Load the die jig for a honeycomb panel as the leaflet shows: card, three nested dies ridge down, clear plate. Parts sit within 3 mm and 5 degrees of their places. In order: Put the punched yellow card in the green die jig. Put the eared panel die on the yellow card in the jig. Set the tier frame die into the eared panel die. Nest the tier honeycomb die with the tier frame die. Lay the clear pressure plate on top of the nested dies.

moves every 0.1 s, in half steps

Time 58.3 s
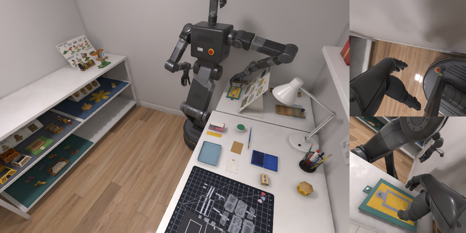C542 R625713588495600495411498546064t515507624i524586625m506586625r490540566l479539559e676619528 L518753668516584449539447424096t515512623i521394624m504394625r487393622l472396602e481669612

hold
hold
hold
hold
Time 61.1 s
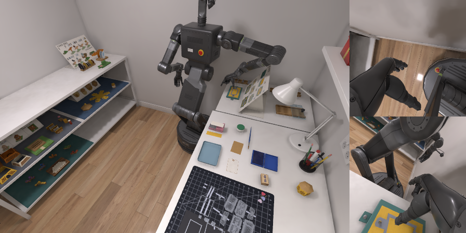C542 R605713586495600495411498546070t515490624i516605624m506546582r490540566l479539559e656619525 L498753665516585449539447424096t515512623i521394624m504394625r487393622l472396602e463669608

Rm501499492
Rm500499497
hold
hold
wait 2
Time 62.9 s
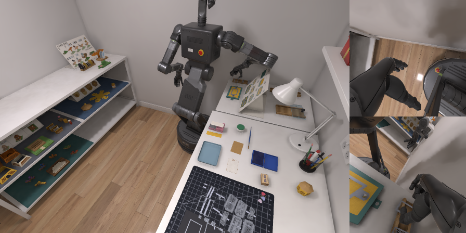C542 R637717632500600502410499543032t516514611i516577608m507544574r490540566l479539559e661641553 L498753665516585449539447424096t515512623i521394624m504394625r487393622l472396602e463669608

R531546547503500497500t500503495i500501500m499500500r500500501l500500501e497526551
R514542523t499500501i500498500m499500499r500500499l500500499e495520528
R505526509501500498500t500499499i500501500m500500501r500500501l500500501e495514512
Ri500501500
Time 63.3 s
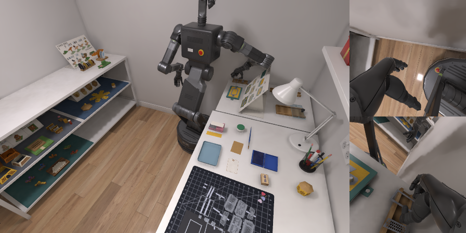C542 R642726638501600503410500543029t515516608i516576607m506544573r490540565l479539559e661646561 L498753665516585449539447424096t515512623i521394624m504394625r487393622l472396602e463669608

hold
hold
R503516505
R504532507
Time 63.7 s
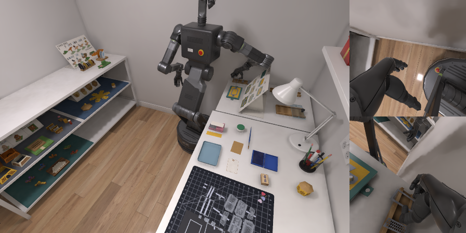C542 R642727639501600503410500543029t516516607i516578607m506544574r490540566l478539560e660647561 L498753665516585449539447424096t515512623i521394624m504394625r487393622l472396602e463669608

R502534506
R501526504
R501516502
hold
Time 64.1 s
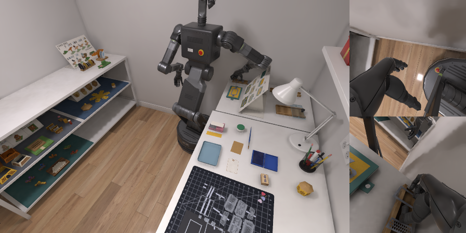C542 R642733639501600503410500543029t516516607i516578607m506544574r490540566l478539560e659650563 L498753665516585449539447424096t515512623i521394624m504394625r487393622l472396602e463669608

hold
hold
Rt500505499i500495500
hold
Rt501505500i501495500
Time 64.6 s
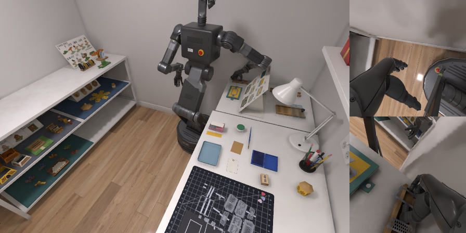C542 R642733639501600503410500543023t516520606i516573607m506544574r490540566l478539560e659650563 L498753665516585449539447424096t515512623i521394624m504394625r487393622l472396602e463669608

Rt501503500i501495500
Ri501495500
Rt500498500i500499500
Rt500499500m500500498r500500498l500500498
Rt500502499i500498499m500500497r500500497
R501496502m500500497l501500497
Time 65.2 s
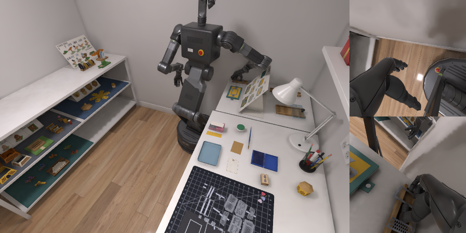C542 R642733639501600503410500543022t517520606i517571607m506544572r490540564l478539558e659650563 L498753665516585449539447424096t515512623i521394624m504394625r487393622l472396602e463669608

R501490502m500500498r500501498
R501482502t500501500m500500498r500501498
R501476502l500501499
R501474502
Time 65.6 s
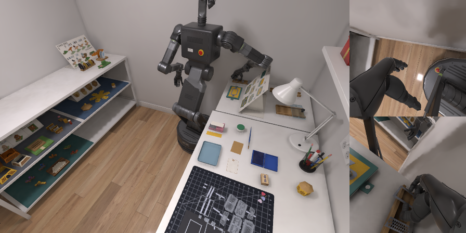C542 R642730639502600503410500543020t517522606i517570607m506544570r490541562l479540556e660648562 L498753665516585449539447424096t515512623i521394624m504394625r487393622l472396602e463669608

R501476502
R501482502
R501490502
hold
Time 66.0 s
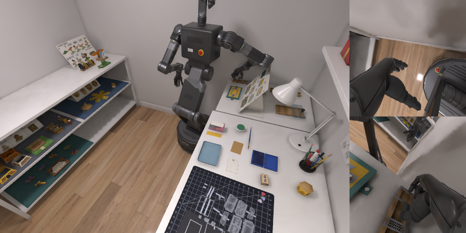C542 R642726639502600503410500543020t517522606i517570607m506544569r490541562l479540556e660646561 L498753665516585449539447424096t515512623i521394624m504394625r487393622l472396602e463669608

hold
R498490499502504501500
R496482493505510503500
R494480487507518504500
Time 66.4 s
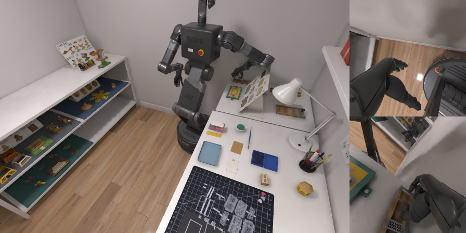C542 R642724638501600505411498546020t517522606i517570607m506544569r490541562l479540556e661645558 L498753665516585449539447424096t515512623i521394624m504394625r487393622l472396602e463669608

R494484485510526506500
R494486485513530509500
R494486487513532511500
R494488487513534511500
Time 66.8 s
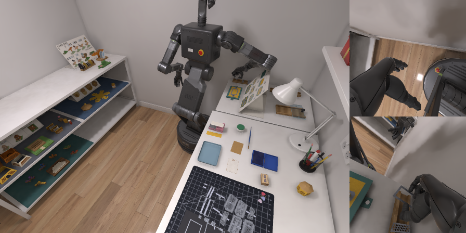C542 R640721635497599514423489563020t517522606i517570607m506544569r490541562l479540556e659642548 L498753665516585449539447424096t515512623i521394624m504394625r487393622l472396602e463669608

R494490487511536511500
R495492489512534513500
R495494491512534513500
R495496491510534514500
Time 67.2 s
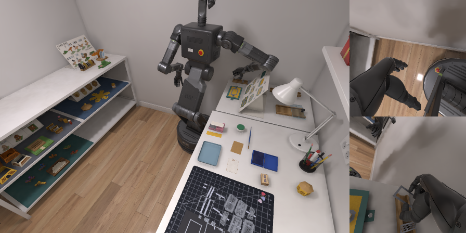C542 R639719633493597524443477579020t517522606i517570607m506544569r490541562l479540556e657639538 L498753665516585449539447424096t515512623i521394624m504394625r487393622l472396602e463669608

R495494491509534516500
R498496492507534517500
R498498494506534515500
R497498497504534515500
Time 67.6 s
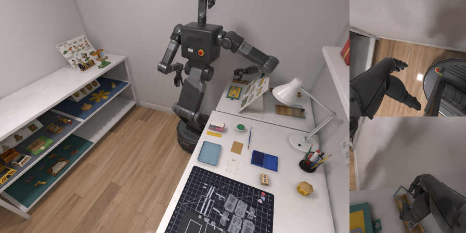C542 R638718631489594531467467588020t517522606i517570607m506544569r490541562l479540556e653639532 L498753665516585449539447424096t515512623i521394624m504394625r487393622l472396602e463669608

R497498497502534516500
R499498498500536516500
R502500499498536517500
R502500499498534517500
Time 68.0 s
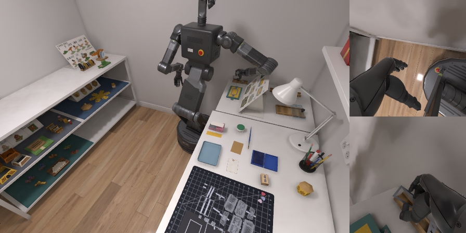C542 R638718630486593535495464593020t517522606i517570607m506544569r490541562l479540556e650640527 L498753665516585449539447424096t515512623i521394624m504394625r487393622l472396602e463669608

R504500501496534516500
R506498500494534516500
R510496499492534517500
R511496495490534515500
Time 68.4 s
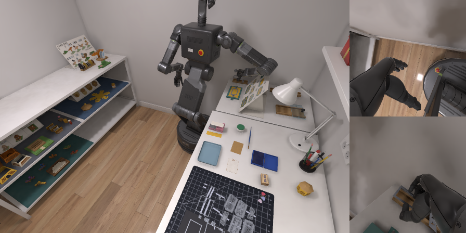C542 R640718629483592535523469592020t517522606i517570607m506544569r490541562l479540556e649639526 L498753665516585449539447424096t515512623i521394624m504394625r487393622l472396602e463669608

R514494492489534513500
R515490488487532514500
R519488485485532512500
R518488481484532510500
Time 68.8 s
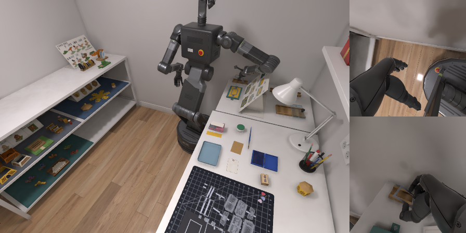C542 R643716626482593531548480586020t517522606i517570607m506544569r490541562l479540556e652634526 L498753665516585449539447424096t515512623i521394624m504394625r487393622l472396602e463669608

R513490478482534511500
R508492475482534509500
R505494474483532507500
R499496471483532507500
